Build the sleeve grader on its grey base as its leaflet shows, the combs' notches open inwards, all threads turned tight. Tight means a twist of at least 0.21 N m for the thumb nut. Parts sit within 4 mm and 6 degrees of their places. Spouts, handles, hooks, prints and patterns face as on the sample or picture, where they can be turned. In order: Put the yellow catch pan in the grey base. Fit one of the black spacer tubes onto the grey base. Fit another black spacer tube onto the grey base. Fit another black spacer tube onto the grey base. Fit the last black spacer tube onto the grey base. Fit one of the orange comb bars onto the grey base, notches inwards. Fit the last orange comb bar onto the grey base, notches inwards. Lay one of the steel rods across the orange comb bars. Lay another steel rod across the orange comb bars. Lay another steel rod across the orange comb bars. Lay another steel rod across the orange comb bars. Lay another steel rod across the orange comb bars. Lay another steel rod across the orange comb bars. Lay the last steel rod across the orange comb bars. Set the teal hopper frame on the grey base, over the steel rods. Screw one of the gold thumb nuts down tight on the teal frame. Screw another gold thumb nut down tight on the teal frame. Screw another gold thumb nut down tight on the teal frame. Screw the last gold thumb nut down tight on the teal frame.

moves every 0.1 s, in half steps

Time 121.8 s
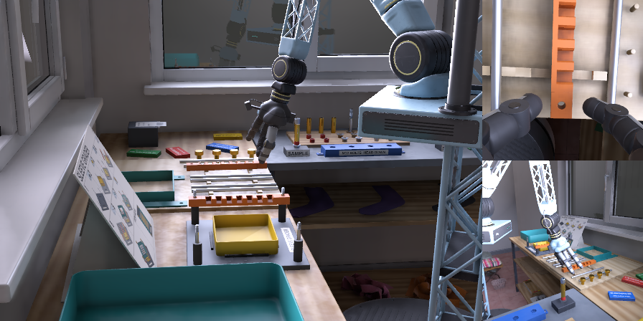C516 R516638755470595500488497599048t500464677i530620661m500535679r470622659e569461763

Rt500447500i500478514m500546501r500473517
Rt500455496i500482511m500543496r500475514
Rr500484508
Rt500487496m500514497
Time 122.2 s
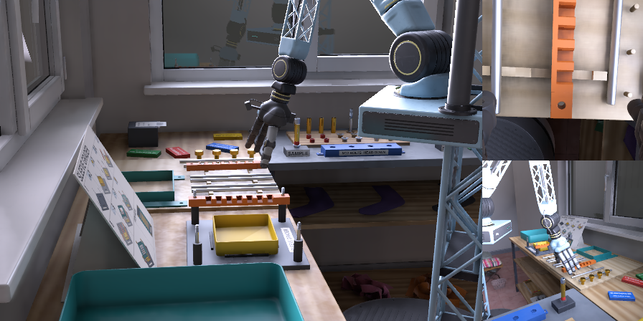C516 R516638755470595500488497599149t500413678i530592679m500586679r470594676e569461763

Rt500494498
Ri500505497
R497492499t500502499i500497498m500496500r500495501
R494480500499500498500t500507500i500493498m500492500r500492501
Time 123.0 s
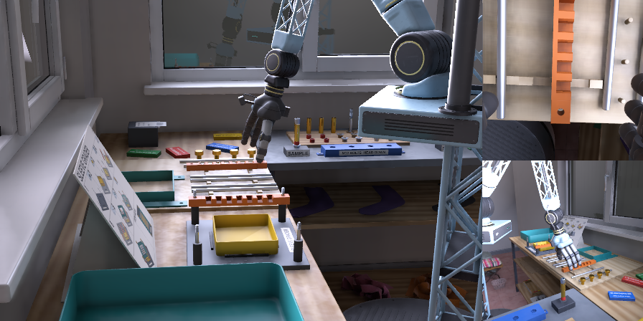C516 R511634755474597500488497599133t500420676i530578678m500576678r470576678e565457752

R458484493502500488500t500507500i500491500m500489500r500490500
R457492494502500488500t500507500i500489500m500489500r500489500
R454498493503500486500t500507500i500489500m500489500r500488500e446508431
R452500494503500486500t500507499i500489500m500489500r500488500
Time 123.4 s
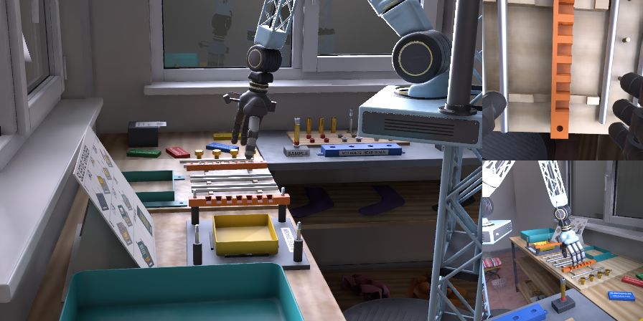C516 R503631753482598501488497599111t500429676i530566678m500563678r470563678e556456737

R452500494503500486500t500507499i500489500m500489500r500488500
R439504492504500483500t500508499i500488500m500488500r500489500e443526443
R425510491505500481500t500509500i500488500m500488500r500489500
R434518492504500483500t500510500i500488500m500488500r500489500
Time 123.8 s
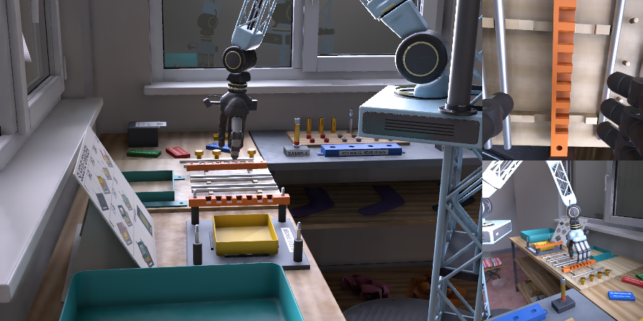C516 R491632752494600503487497599089t500437676i530552678m500549678r470550678e544461727

R458520493502500488500t500511500i500488500m500488500r500488500
R484512498t500511500i500488500m500488500r500488500
Rt500510500i500488500m500488500r500488500
R500500500t500510500i500488500m500495500r500495500
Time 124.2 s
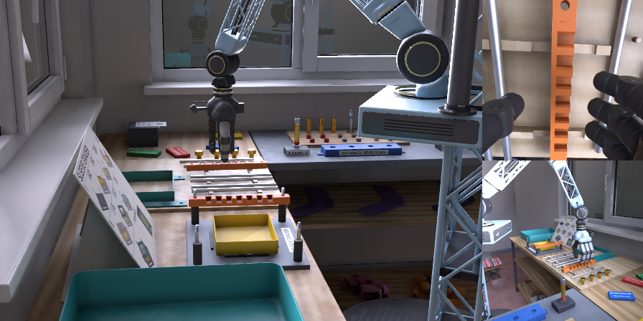C516 R485635751500600503487497599064t500449676i530538678m500535678r470536678e538466723

Rt500511500i500495500m500495500r500495500
Rt500512500i500495500m500497500r500496500
Rt500512500m500497500
Rt500504500i500499500m500499500r500499500
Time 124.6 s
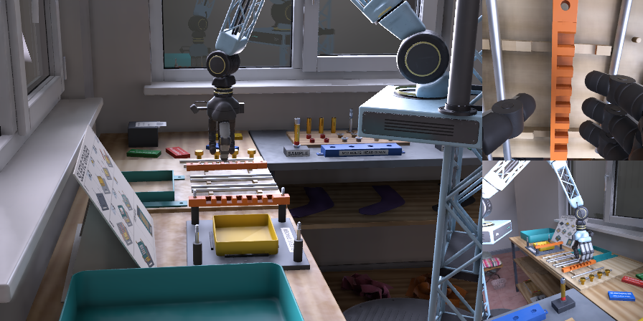C516 R485635751499600503487496599046t500461676i530530678m500531678r470530678e538466723

Rt500502500i500497500m500497500r500497500
Rt500501500i500499500m500499500r500499500
Rt500505500
Ri500501500r500501500
Rt500501500
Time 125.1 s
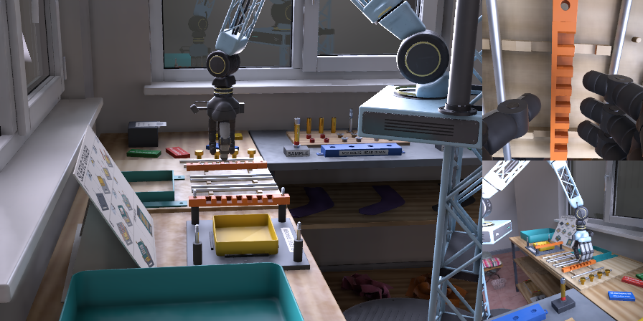C516 R485635751499600503487496599040t500466676i530529678m500529678r470529678e538466723

Rt500503499i500498500m500498500r500498500
Rt500502500i500501500m500501500r500501500
Ri500501500m500501500
Ri500501500r500501500
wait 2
R504506500
R509516501
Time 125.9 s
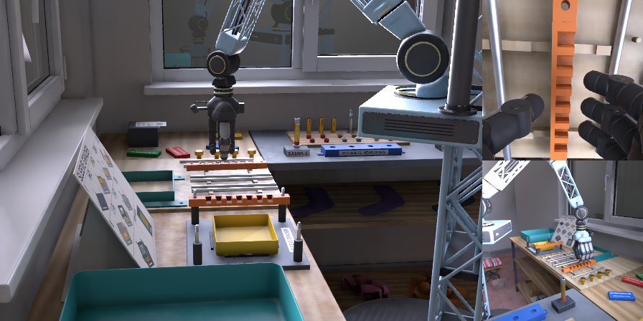C516 R486635751499600503487496599038t500468676i530530678m500530678r470530678e538466723

R514530503502498499500
R514542503
R512544502
R505536502
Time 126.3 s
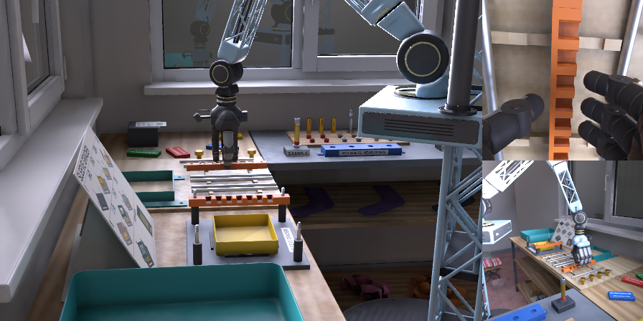C516 R488643751500600504486496599038t500468676i530530678m500530678r470530678e534470725

R501520502
hold
hold
hold
Rt500504500i500496500m500496500r500496500
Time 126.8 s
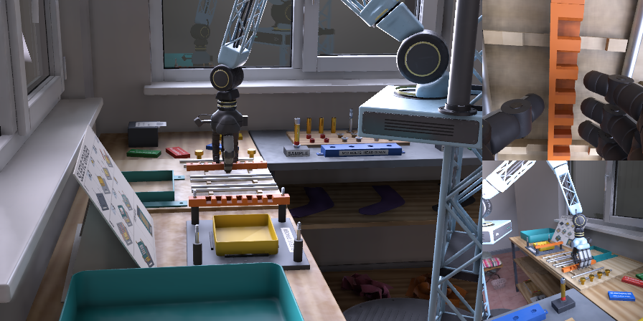C516 R488645752499600504486496599038t500468676i530530678m500530678r470530678e533472725

Rt500507500i500492500m500493500r500492500
Rt500510500i500490500m500490500r500489500
Rt500511500i500489500m500489500r500489500
Rt500503499i500499499m500499499r500499499
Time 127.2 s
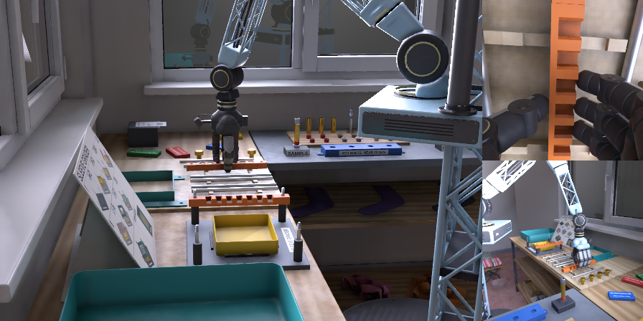C516 R488645752499600504486496599022t500475676i530521678m500521678r470521679e533472725

Rt500506497i500499498m500500499r500499498
Rt500512494i500496497m500497497r500496497
Rt500513495i500494498m500495498r500494498
Rt500512496i500493498m500494498r500492498
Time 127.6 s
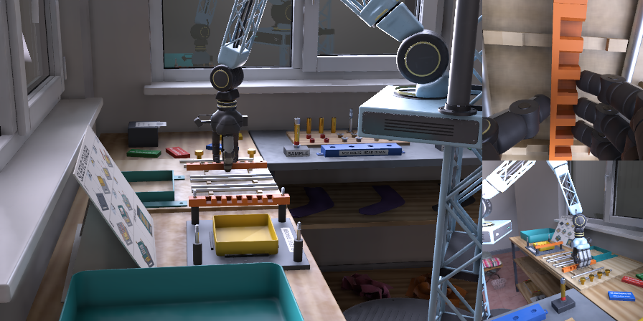C516 R488645752499600504486496599021t500477675i530522677m500521677r470522677e533472726

hold
hold
Ri500493498m500494499
hold
hold
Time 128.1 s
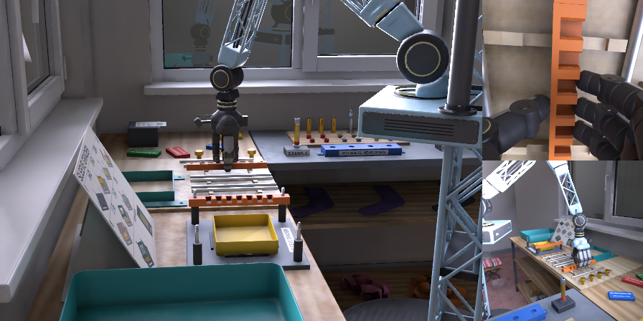C516 R488645752499600504486496599020t500477675i530521677m500521677r470521678e533472725

R500488500
R500472500
R500446500
R502424499
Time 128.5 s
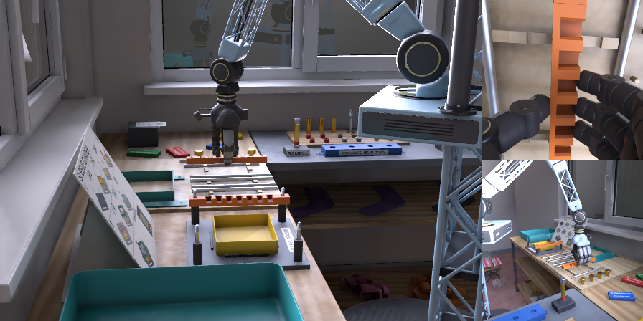C516 R488638752499600504486496599020t500477675i530521677m500521677r470521678e536468724

R501422482
R502434456
R503452421
R502466393
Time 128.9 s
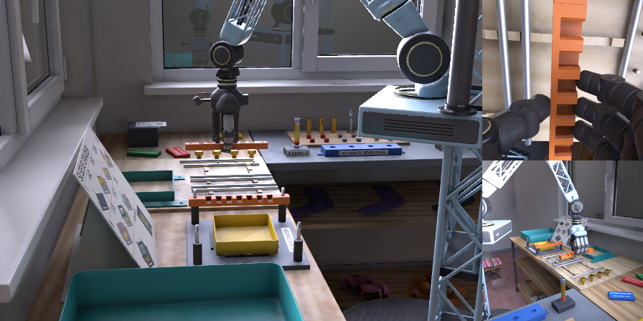C516 R489626741499600504486496599020t500477675i530521677m500521677r470521678e544459716

R505478373
R503486365
R503492363499502498500
R503494363
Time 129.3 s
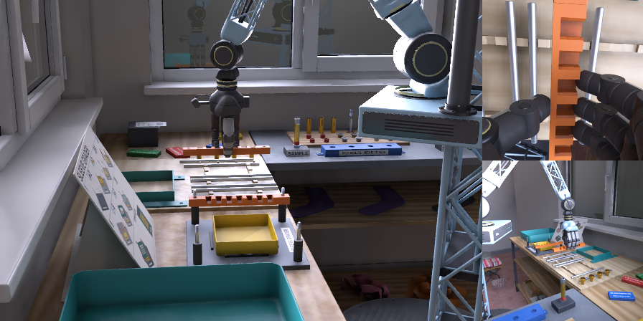C516 R489624714500600504487496599020t500477675i530521677m500521677r470521678e547455699

R505496362
R506496361
R504496360e514500428
R502496361
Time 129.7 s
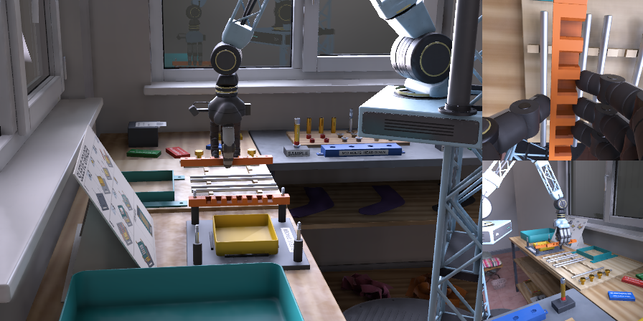C516 R490623685500600504487496599020t500477675i530521677m500521677r470521678e549455682

R503496363498502501500
R505496362
R505496362
R504496360500500500500
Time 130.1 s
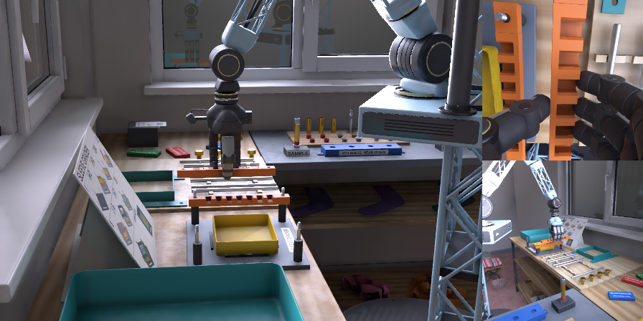C516 R491623657500600504488496599020t500477675i530521677m500521677r470521678e553456666

R505496362
R502494361
R503496363
R504496360498502501500
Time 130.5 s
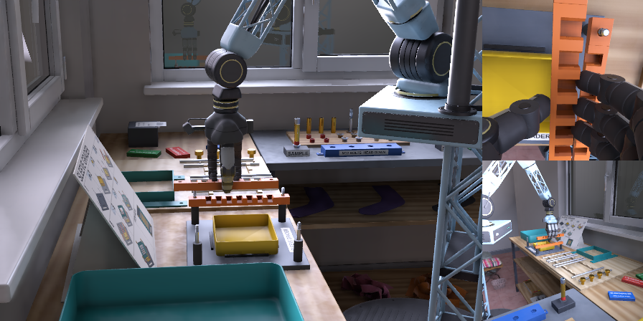C516 R491622633500600505489495599020t500477675i530521677m500521677r470521678e557460651

R504496360
R505496362
R503496363
R503496363
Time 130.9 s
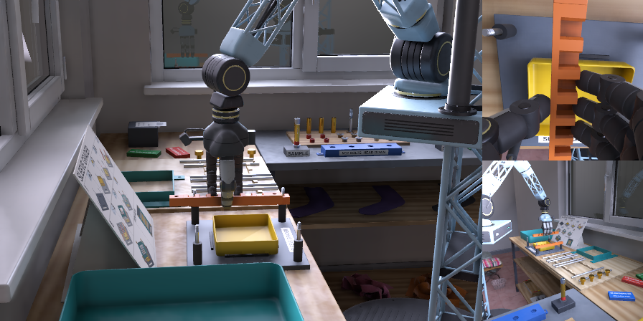C516 R492622600500600504490496599020t500477675i530521677m500521677r470521678e560466637

R503496369
R504496382e506534452
R503500410
R500506442498502501500
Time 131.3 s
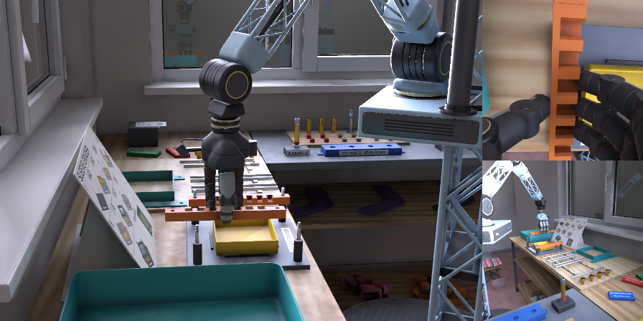C516 R493622579500600504490495599020t500477675i530521677m500521677r470521678e562473626

R501508471
hold
hold
hold
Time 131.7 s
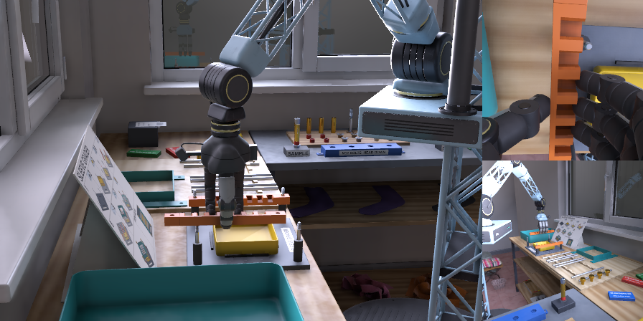C516 R493623576499600504490496599020t500477675i530521677m500521677r470521678e562475624

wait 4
R501498502
hold
hold
R512498508
R526498517503500501500
